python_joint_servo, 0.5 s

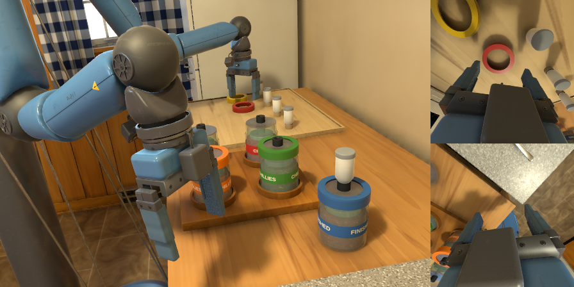R joints 37 -2 116 0 -106 0, 370 -430 125, 11 -8 -99, -60 -80 0, 94. L joints 21 20 78 0 -98 26, 526 387 67, -1 0 -100, 73 -69 -1, 94. Torso joints 829. Base. Camera 416 -826 410, -1 92 -39, 99 -4 -10
right.servo_j([0.637, -0.033, 2.028, 0.000, -1.854, 0.005])
right.gripper.move(0.094)
left.servo_j([0.365, 0.352, 1.353, -0.002, -1.715, 0.446])
left.gripper.move(0.094)
torso.move(0.829)
base.move(0.000, 0.000, 0.000)

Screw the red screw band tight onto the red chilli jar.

right.servo_j([0.636, -0.033, 2.028, -0.001, -1.854, 0.006])
left.servo_j([0.388, 0.376, 1.293, -0.003, -1.678, 0.515])
